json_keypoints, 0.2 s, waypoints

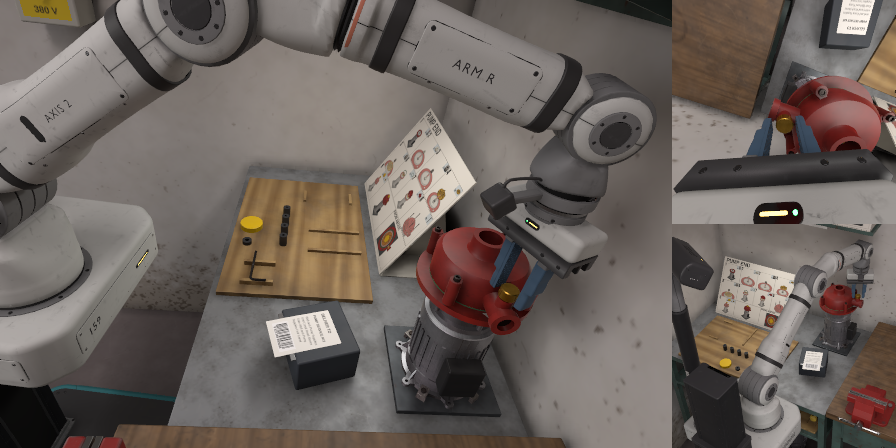R 741 -43 298, 0 1 -100, -51 86 1, 32. Base. Camera 507 -429 637, 1 82 -58, 99 7 11
{"arm": {"points": [741.1, -43.5, 418.0, 753.8, -64.8, 297.8, 727.6, -20.4, 298.2]}, "base": [0.0, 0.0, 0.000]}

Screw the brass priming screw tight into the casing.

{"arm": {"points": [741.6, -43.4, 417.3, 754.8, -67.1, 297.1, 726.4, -18.1, 297.6]}}
